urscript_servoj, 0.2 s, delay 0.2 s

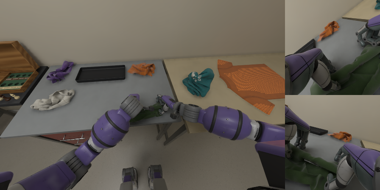R joints 43 59 -65 113 -1 -25 88, 423 -128 803, 12 45 -88, 97 12 20, 29, tips 18 17 107, 16 78 107, 6 44 75, -10 40 66. L joints 35 12 -47 112 -9 -87 47, 423 6 821, 0 0 -100, -100 0 0, 24, tips 15 -11 125, 22 -50 126, 3 -50 127, -12 -47 122. Torso joints 466. Base. Head -5 55. Camera 141 -6 1343, 57 -5 -82, -9 -100 0
servoj([0.7457, 1.0215, -1.1327, 1.9704, -0.0135, -0.4438, 1.5282]) # right
rq_move(178) # right
set_thumb([0.018, 0.017, 0.107]) # right
set_index([0.016, 0.078, 0.107]) # right
set_middle([0.006, 0.044, 0.075]) # right
set_ring([-0.010, 0.040, 0.066]) # right
servoj([0.6087, 0.2052, -0.8152, 1.9546, -0.1655, -1.5227, 0.8261]) # left
rq_move(191) # left
set_thumb([0.015, -0.011, 0.125]) # left
set_index([0.022, -0.050, 0.126]) # left
set_middle([0.003, -0.050, 0.127]) # left
set_ring([-0.012, -0.047, 0.122]) # left
set_torso([0.466])
set_base([0.000, 0.000, 0.0000])
set_head([-0.0859, 0.9583])

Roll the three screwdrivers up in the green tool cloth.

servoj([0.7268, 1.0070, -1.1205, 1.9537, -0.0437, -0.4341, 1.5361]) # right
rq_move(173) # right
set_thumb([0.014, 0.015, 0.107]) # right
set_index([0.016, 0.078, 0.108]) # right
set_middle([0.006, 0.044, 0.074]) # right
servoj([0.6108, 0.2045, -0.8145, 1.9530, -0.1649, -1.5220, 0.8256]) # left
rq_move(231) # left
set_thumb([0.016, -0.034, 0.122]) # left
set_index([0.020, -0.041, 0.122]) # left
set_middle([0.004, -0.044, 0.124]) # left
set_ring([-0.012, -0.046, 0.121]) # left
